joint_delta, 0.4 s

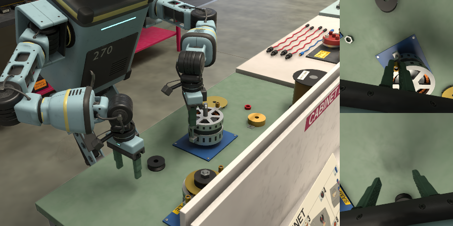R joints 94 56 -78 102 77 -86 -46, 496 -318 62, 0 0 -100, -100 -1 0, 68. L joints 113 -3 -93 63 -92 86 114, 543 -63 123, 0 0 -100, -74 67 0, 12. Torso joints 410. Base. Camera 1195 -890 784, -58 64 -51, 76 65 -5

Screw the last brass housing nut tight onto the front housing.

L501501498502501498002488 B500500500
